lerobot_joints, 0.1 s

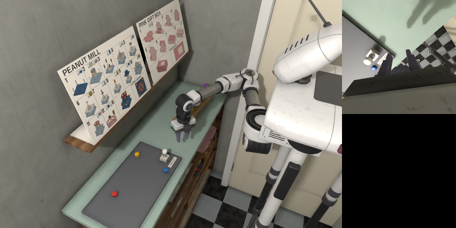R joints 74 99 -86 134 -81 87 -85, 581 -37 97, 1 -1 -100, -56 -83 1, 38. Torso joints 614. Base. Camera 233 817 1015, 34 -69 -64, -90 -44 1
{"j1.pos": 73.8, "j2.pos": 98.9, "j3.pos": -85.5, "j4.pos": 134.4, "j5.pos": -81.3, "j6.pos": 87.3, "j7.pos": -85.1, "grip.pos": 34, "t1.pos": 614.4, "forward.pos": 0.0, "left.pos": 0.0, "turn_left.pos": 0.0}

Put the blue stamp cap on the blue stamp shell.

{"j1.pos": 65.1, "j2.pos": 98.7, "j3.pos": -87.3, "j4.pos": 135.1, "j5.pos": -82.1, "j6.pos": 85.9, "j7.pos": -80.5, "grip.pos": 34, "t1.pos": 614.5, "forward.pos": 0.0, "left.pos": -0.1, "turn_left.pos": 0.0}
